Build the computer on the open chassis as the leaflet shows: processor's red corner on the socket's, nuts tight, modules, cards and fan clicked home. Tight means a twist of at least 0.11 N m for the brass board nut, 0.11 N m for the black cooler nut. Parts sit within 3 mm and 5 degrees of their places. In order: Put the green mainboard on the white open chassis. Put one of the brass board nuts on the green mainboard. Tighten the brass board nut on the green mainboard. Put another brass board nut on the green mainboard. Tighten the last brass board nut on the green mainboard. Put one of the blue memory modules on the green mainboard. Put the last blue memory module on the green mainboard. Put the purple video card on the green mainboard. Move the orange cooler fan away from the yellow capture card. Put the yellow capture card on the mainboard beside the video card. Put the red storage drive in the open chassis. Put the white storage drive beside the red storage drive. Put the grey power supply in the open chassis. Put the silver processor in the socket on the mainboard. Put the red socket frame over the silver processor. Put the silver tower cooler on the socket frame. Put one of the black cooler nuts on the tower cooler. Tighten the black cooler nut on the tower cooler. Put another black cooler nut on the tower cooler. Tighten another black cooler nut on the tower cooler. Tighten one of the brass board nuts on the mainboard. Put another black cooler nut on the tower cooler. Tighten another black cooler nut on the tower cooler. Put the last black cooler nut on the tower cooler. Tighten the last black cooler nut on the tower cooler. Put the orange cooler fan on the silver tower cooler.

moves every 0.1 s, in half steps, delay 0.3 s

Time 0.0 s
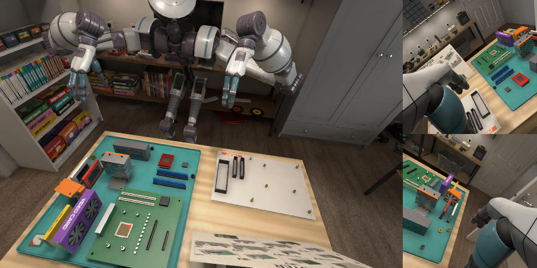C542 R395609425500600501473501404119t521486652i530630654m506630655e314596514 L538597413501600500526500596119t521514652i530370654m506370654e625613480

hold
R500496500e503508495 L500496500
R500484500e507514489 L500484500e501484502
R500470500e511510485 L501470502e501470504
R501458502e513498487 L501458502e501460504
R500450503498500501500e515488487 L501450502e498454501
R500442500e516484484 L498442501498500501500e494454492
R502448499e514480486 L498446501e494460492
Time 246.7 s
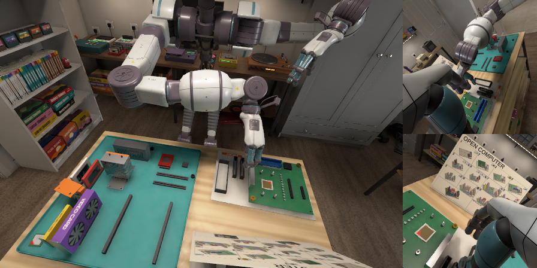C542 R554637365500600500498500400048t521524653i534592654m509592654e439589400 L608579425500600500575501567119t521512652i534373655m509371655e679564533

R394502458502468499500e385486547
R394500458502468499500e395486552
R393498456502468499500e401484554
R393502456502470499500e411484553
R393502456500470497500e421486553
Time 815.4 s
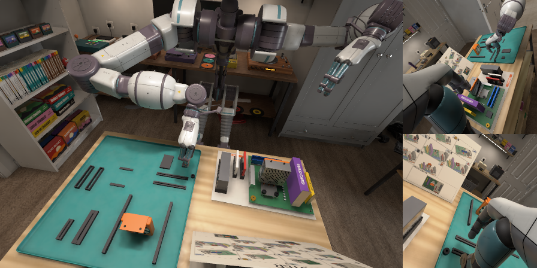C542 R499652370496599487474487404020t521530653i522586655m509554593e395594426 L632579411500600500574500567119t521512652i534373655m509371655e702564519

hold
hold
R507510484
R514520467
R521530459500502500500
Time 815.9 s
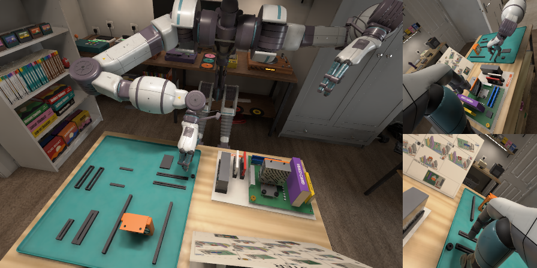C542 R499657370496599487474486405020t521530653i522586655m509554593e395596426 L632579411500600500574500567119t521512652i534373655m509371655e702564519

R521536456e528516477
R513536471e520512486
R504526489
R501514502
hold
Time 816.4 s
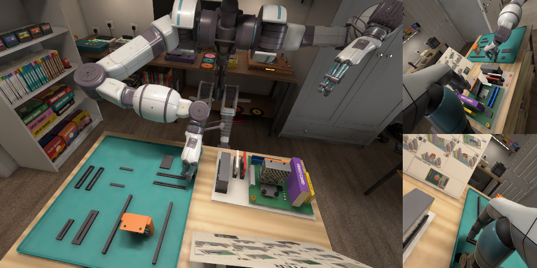C542 R503664361496599488473487405020t521530653i522586655m509554593e400599422 L632579410500600500574500567119t521512652i534373655m509371655e702564519

hold
hold
R498502491t500499501
R496502485
R493502482
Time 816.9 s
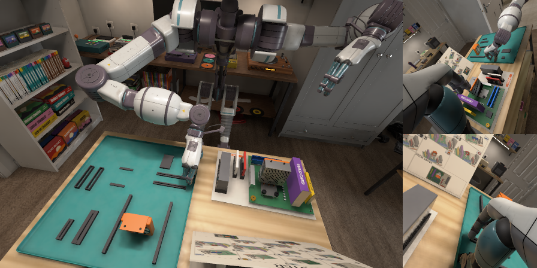C542 R503667361496599487473486405020t521530653i522586655m509554593e401601422 L632579411500600500574500567119t521512652i534373655m509371655e702564519

R492504481t501502500
R493504480t501503500
R493504480
R493502480t501505499
R496498483e499490496
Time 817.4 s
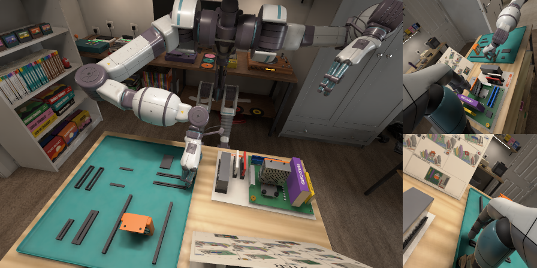C542 R502666358496599488473487405023t521527654i522586655m509554593e401600422 L632579411500600500574500567119t521512652i534373655m509371655e702564519

R497490490t501504499
R500482497
R500488503t500499500
hold
R500500500t499498500
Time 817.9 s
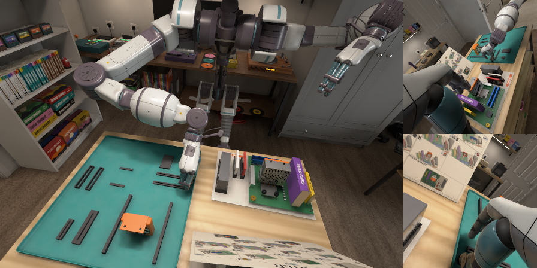C542 R501665354496599487473487405018t522531653i522586655m509554593e401598421 L632579410500600500574500567119t521512652i534373655m509371655e702564519

hold
R500498500t499501500i500498500
R498484504503498500500t500504500i501495500
R495472512507496502500
R488474523512494505500t500504500i500496500
R483486533518492509500t500501500e486472502
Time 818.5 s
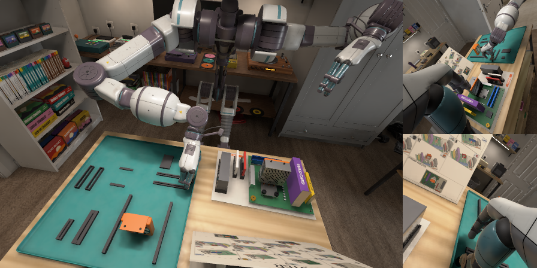C542 R501664354496599487473486405020t521530653i522586655m509554593e401598421 L632579410500600500574500567119t521512652i534373655m509371655e702564519

R483494527516492507500t501507498i501492498m500500498e488476502
R491498518514494504500t500501500i500499500m499500500
R496500508t500503499i500496499
Rt500507499i501493499m500500497
Rt500497501i500502501m500500501
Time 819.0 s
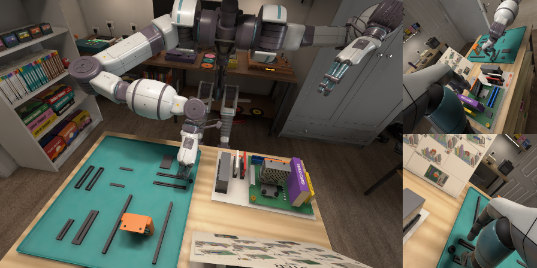C542 R498659361492600497479496402011t522535653i523579655m509554592e397592422 L632579411500600500574500567119t521512652i534373655m509371655e702564519

Rt499497501i499505501
R500502500
R509512495
R519524492
R525538489
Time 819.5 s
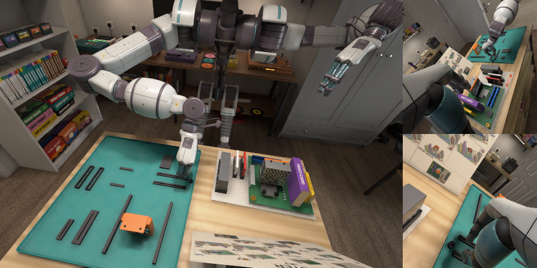C542 R497659362491600501480499402008t522537653i524577655m508554592e397592422 L632579411500600500574500567119t521512652i534373655m509371655e702564519

R525544487e527522483
R516540492
R506526498
R498514501
hold
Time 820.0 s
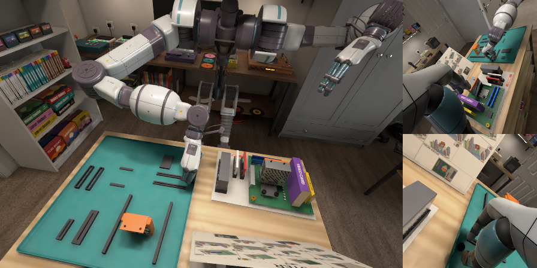C542 R502666360491600501480499402011t521535653i523580655m508554593e402596419 L632579410500600500574500567119t521512652i534373655m509371655e702564519

hold
hold
Rt500502500i500499500
Rt501505500i501495500
R502500499
Rt500504500i500495500
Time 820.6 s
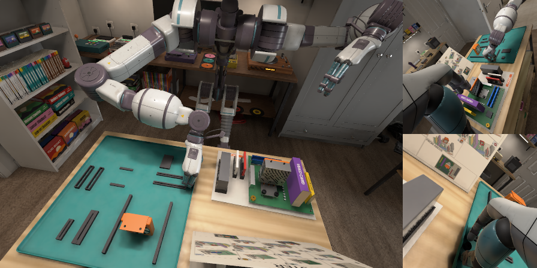C542 R503670359491600501480499402011t521535653i523580655m508554593e403598419 L632579410500600500574500567119t521512652i534373655m509371655e702564519

Rt500503500i500495500
Rt500503500i501495500
Rt500501500i501494500
Ri501497499
Rt501505499i501494498m500500497
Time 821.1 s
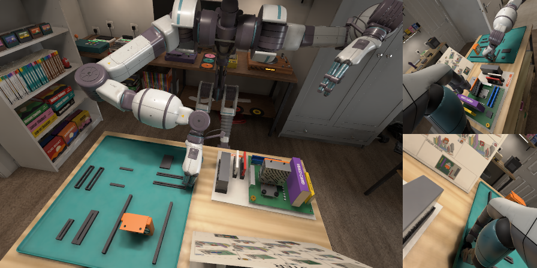C542 R503670359491600501480499402004t521541653i524575655m508554593e403598419 L632579410500600500574500567119t521512652i534373655m509371655e702564519

Rm500499496
Rt501507498i501494498
Rm500500496
R500500500m500500496
R500490500m500500496
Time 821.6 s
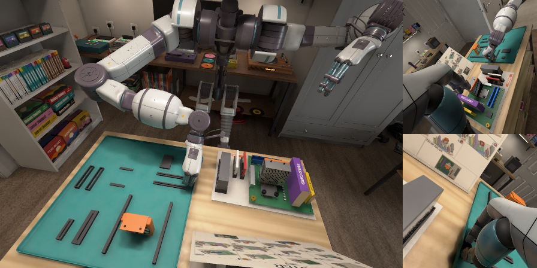C542 R503670359491600501480499402002t522541653i524573655m508554590e403598419 L632579410500600500574500567119t521512652i534373655m509371655e702564519

R500478500m500500496
R500472500
R500476500
R500488500m500501498
hold
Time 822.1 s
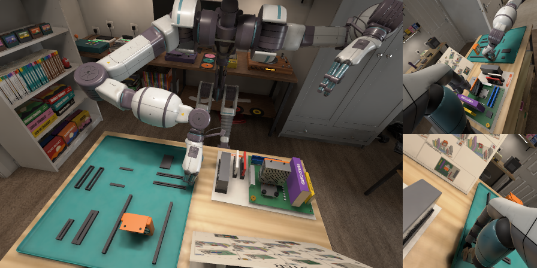C542 R503667359491600501480499402002t522541653i524573655m508554584e403597418 L632579410500600500574500567119t521512652i534373655m509371655e702564519

hold
R500500500
Re501490494
Re501468486
Re503450479
Re505440475
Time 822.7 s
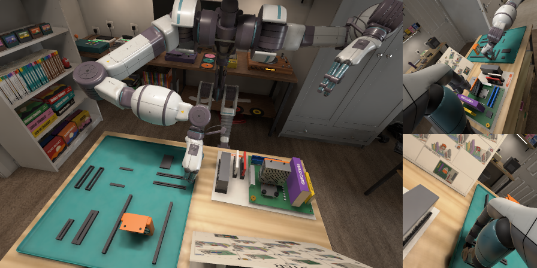C542 R503665359491600501480499402002t522541653i524573655m508555582e403596418 L632579410500600500574500567119t521512652i534373655m509371655e702564519

Re509438474
Re512438474
R502498499e512436474
Re515436474
Re519434476
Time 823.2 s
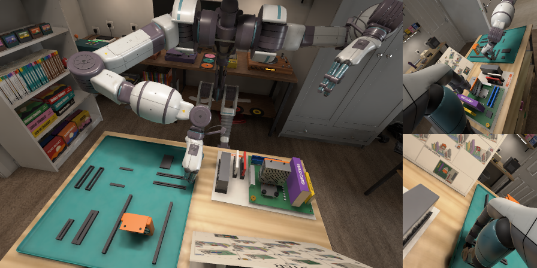C542 R503665359491600500480499402002t522541653i524573655m508555582e404580411 L632579410500600500574500567119t521512652i534373655m509371655e702564519

Re522434476
R500498500e523436478
Re528436477
Re532436479
Re535436479
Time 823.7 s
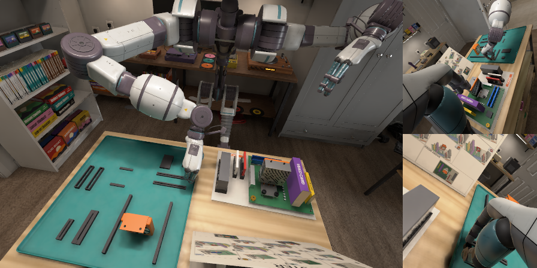C542 R503665359491600500480498402002t522541653i524573655m508555582e408566406 L632579410500600500574500567119t521512652i534373655m509371655e702564519

Re536434480
Re530456486
hold
hold
hold
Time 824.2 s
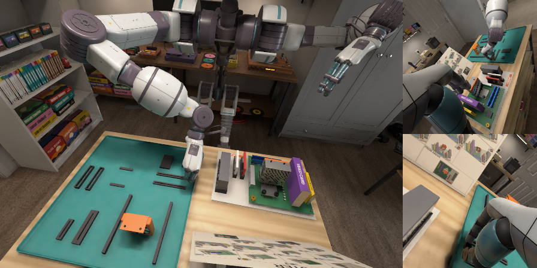C542 R503665359491600500480499402002t522541653i524573655m508555582e416549401 L632579411500600500574500567119t521512652i534373655m509371655e702564519

R500480500e485506510
R500458500e471508519
R504430502500498500500e471480522
R508410504500494500500e481450521
R521394503502484499500e488428523
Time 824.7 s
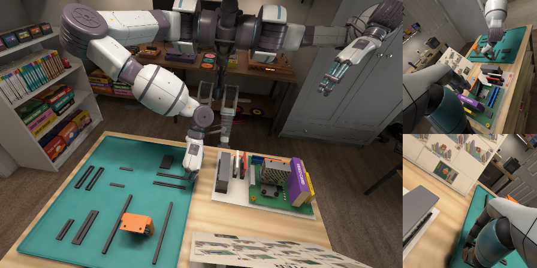C542 R503663359491600501480499402002t522541653i524573655m508555582e416547401 L632579410500600500574500567119t521512652i534373655m509371655e702564519

R534400506502476499500e488430523
R539418506502468499500e491446520
R545438507500464497500e496454517
R546462508502462496500t502506499i500495499
R549470506500462497500
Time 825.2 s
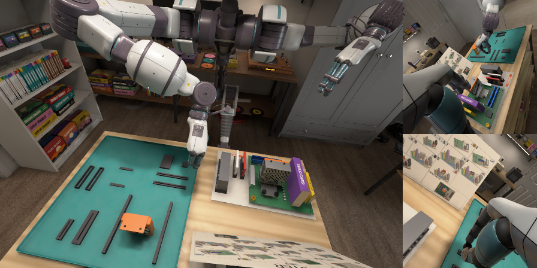C542 R507640360492600500490499400002t522541653i524573655m508555582e411535407 L632579411500600500574500567119t521512652i534373655m509371655e702564519

R549488509502462499500
R550492507500462497500
R548498507500462497500e508498494
R548500507500462497500e512494493
R548500507500462497500e514494491
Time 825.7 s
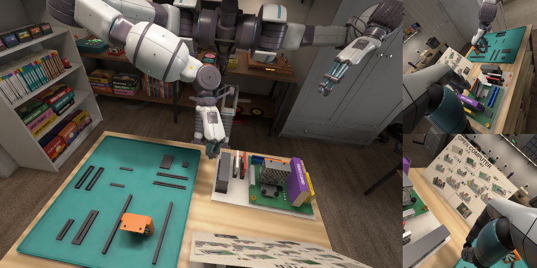C542 R520629362493600498525500403002t523542653i524574655m508555582e412528409 L632579411500600500574500567119t521512652i534373655m509371655e702563519

R549500509500462497500e516492492
R547504510500462497500e519494489
R546504508499462498500e519490489
R548502507497462497500e524488488
R549500509499464498500
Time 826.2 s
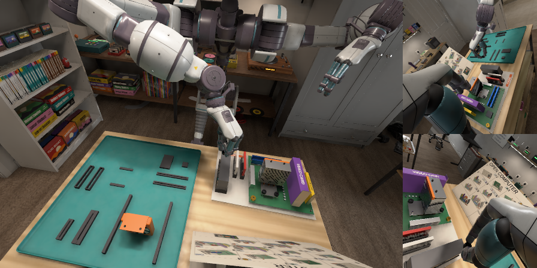C542 R533628364495600496557499418002t523542653i524574655m508555582e416525406 L632579411500600500574500567119t521512652i534373655m509371655e702563519

R548500507499464498500
R548502507499462498500
R548502507499462498500
R548500507499462498500e563450489
R548500507498462501500e572446489
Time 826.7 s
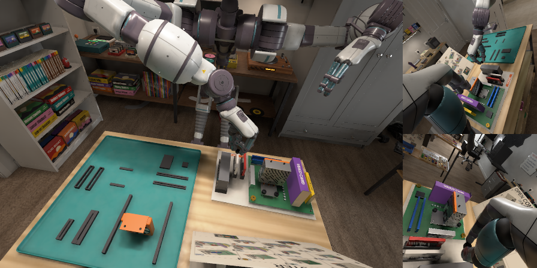C542 R547628366498600493584497445002t523542653i524574655m508555582e427520402 L632579411500600500574500567119t521512652i534373655m509371655e702563519

R548500507498464501500t500505498i501493498e557474487
R548502507497464500500e530516480
R546506506497464500500e514550473
R545510507496464501500e508568470
R545518507497462500500e507580468
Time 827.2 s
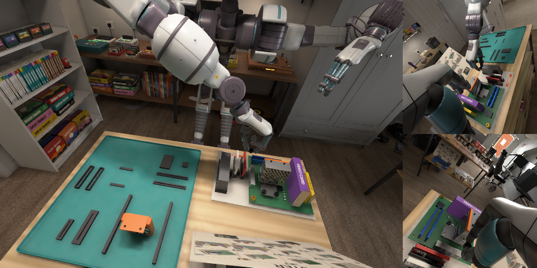C542 R559628368500600491597497474002t523542653i524574655m508555582e441511399 L632579411500600500574500567119t521512652i534373655m509371655e702564519

R545524507497464500500e510588468
R545534507496466501500e518590469
R539560509497470503500e530588470
R531576506498476501500e534582475
R517582502497486500500
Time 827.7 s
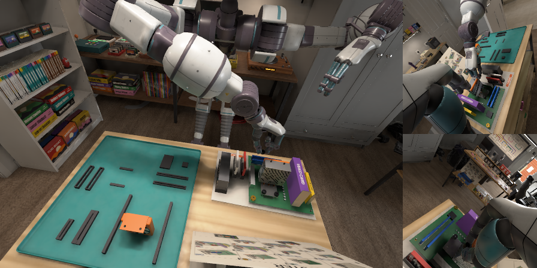C542 R572632370503599488600498508002t522541653i524573655m508555582e444529391 L632579410500600500574500567119t521512652i534373655m509371655e702564519

R506578501
R500556500
R500536503e507518496
R498518501500500500500e509504498
Re500500500
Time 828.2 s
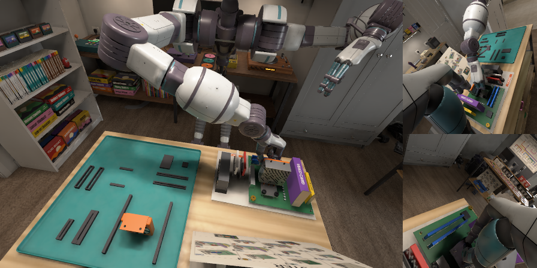C542 R579651371505599487596499526002t522541653i524573655m508555582e451549385 L632579410500600500574500567119t521512652i534373655m509371655e702564519

hold
hold
hold
R501504502
R503508503
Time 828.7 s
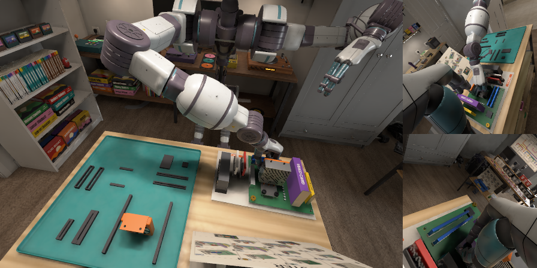C542 R579656371505599487596499526002t522541653i524573655m508555582e452551384 L632579410500600500574500567119t521512652i534373655m509371655e702564519

R503512503
R501512502
R501512502t499506499
R500510500
R500508500
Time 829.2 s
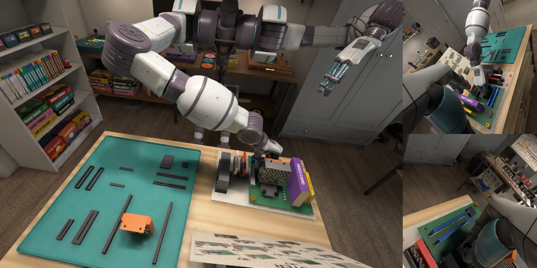C542 R579658372505599487596499526002t522541653i524573655m508555582e452553384 L632579411500600500574500567119t521512652i534373655m509371655e702564519

R500508500
R500508500
hold
hold
hold
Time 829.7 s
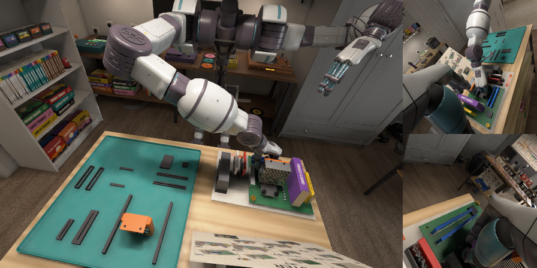C542 R579660372504599487596499526002t521541653i524573655m508555582e453554384 L632579411500600500574500567119t521512652i534373655m509371655e702564519

R500502500t501504499i500496499
Rt500501500i500499500
Rt500499500i500501500
hold
Rt500499500i500501500
Rt500499500i500501500
Rt500496500i499504500
Rt500495500i499506500m500500503
Rt501497500i499505500m500498505
Rt501500500i500502500m500498506
R500496500m500498505
R500482503500502500500m500500503
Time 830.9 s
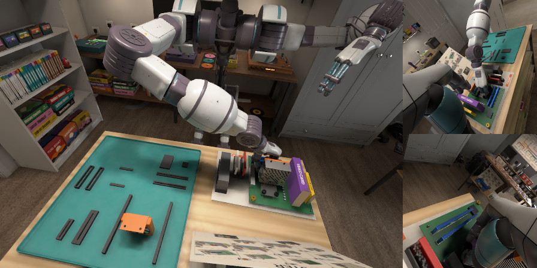C542 R579661372505599487596499526009t520537653i523577655m508555582e453555384 L632579411500600500574500567119t521512652i534373655m509371655e702564519

R499472506500506500500m500500503
R501476507502516499500e503462503
R502486512503524500500m500501502e504472502
R502490509502528499500m500501502e494488502
R501494510503528497500e484512503
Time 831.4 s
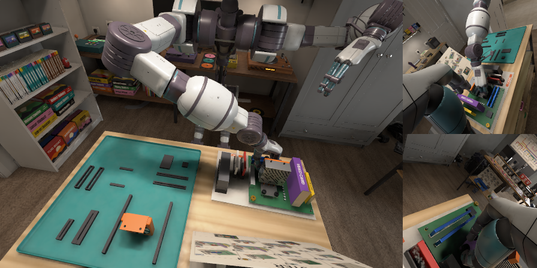C542 R579657372504599487597499524009t521536653i523580655m509553590e453551384 L632579410500600500574500567119t521512652i534373655m509371655e702564519

R502494509502530496500m500501502e477524504
R503494510500530497500m500501501
R502494512502530499500
R502494509502530499500
R503494510500528497500
